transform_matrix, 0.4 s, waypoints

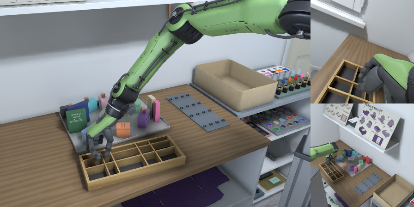R 211 -645 61, 8 19 -98, 81 -58 -4, 10, tips 12 34 124, 21 61 125, 4 56 124, -10 40 66. Base. Camera 702 -66 662, -70 -52 -48, -61 79 2
matrix: 0.575 0.814 0.080 0.211 0.793 -0.579 0.187 -0.645 0.199 -0.044 -0.979 0.061; gripper: 0.010; thumb: 0.012 0.034 0.124; index: 0.021 0.061 0.125; middle: 0.004 0.056 0.124; ring: -0.010 0.040 0.066
base: 0.000 0.000 0.000

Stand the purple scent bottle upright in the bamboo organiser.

matrix: 0.575 0.814 0.083 0.211 0.794 -0.580 0.184 -0.644 0.198 -0.039 -0.979 0.112; gripper: 0.011; thumb: 0.013 0.034 0.124; middle: 0.004 0.060 0.125
